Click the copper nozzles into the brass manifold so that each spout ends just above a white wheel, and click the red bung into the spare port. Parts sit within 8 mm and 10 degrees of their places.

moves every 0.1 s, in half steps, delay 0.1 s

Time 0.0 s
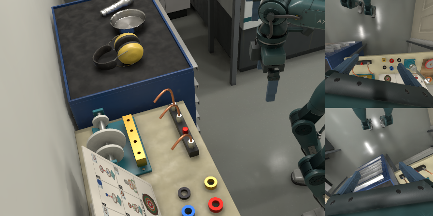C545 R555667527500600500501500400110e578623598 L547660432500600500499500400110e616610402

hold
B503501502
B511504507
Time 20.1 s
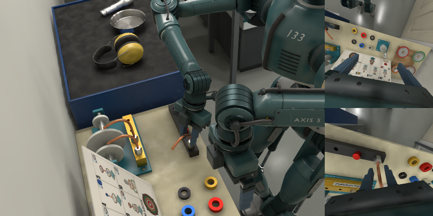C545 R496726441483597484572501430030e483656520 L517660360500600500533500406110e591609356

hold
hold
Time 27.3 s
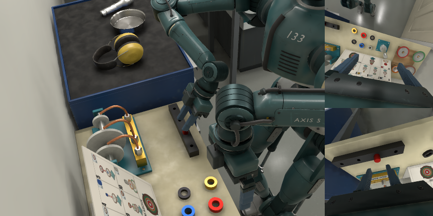C545 R492726458450585484530500405040e483659530 L517660360500600500533500406110e591610356

R502542500
R502524500
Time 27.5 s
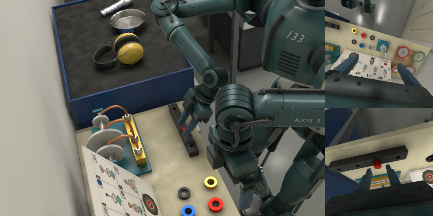C545 R492732457450585484530500405040e483662529 L517660360501600500533500406110e591610356

R500508500
hold
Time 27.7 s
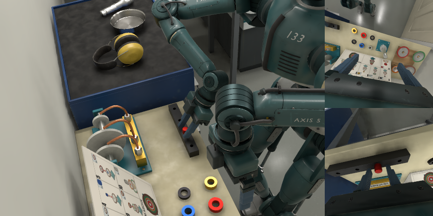C545 R492734457450585484531500405040e484664528 L517660360500600500533500406110e591610356

R500500500500500500460
hold
hold
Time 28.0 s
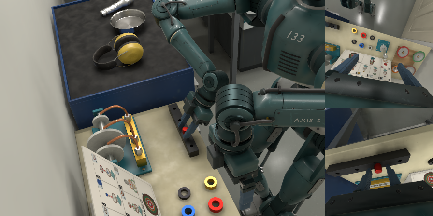C545 R492734457450585484531500405039e484664528 L517660360500600500533500406110e591610356

hold
hold
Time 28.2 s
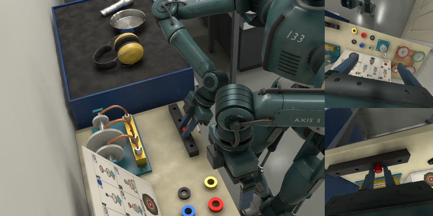C545 R492734457450585484530500405021e484664528 L517660360500600500533500406110e591610356

hold
R500496500
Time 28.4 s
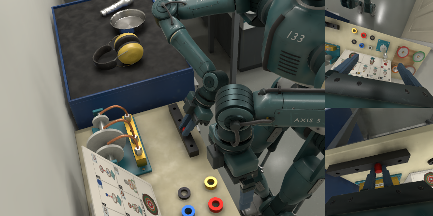C545 R492734457450585484530500405018e484664528 L517660360501600500533500406110e591610356

R500482500
R500464500
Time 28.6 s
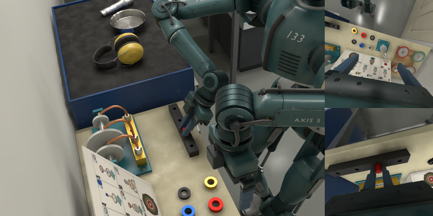C545 R492733457450585484531500405018e484664528 L517660360501600500533500406110e591610356

R500450500
R494442501
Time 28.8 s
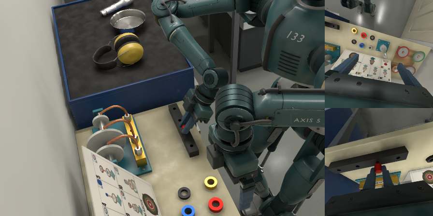C545 R492728457450585484531500405018e483660529 L517660360501600500533500406110e591610356

R467446503
R439458505
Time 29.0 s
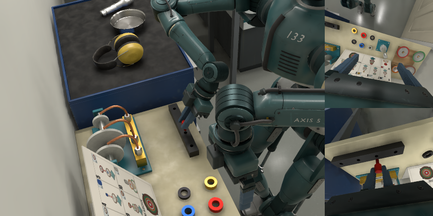C545 R491723457450585484531500405018e483658530 L517660360500600500533500406110e591610356

R419478506
R406494508
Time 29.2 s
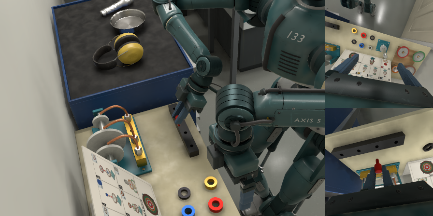C545 R485718458450585484531500405018e483654534 L517660360500600500533500406110e591610356

R402500509498500502500
R404500507
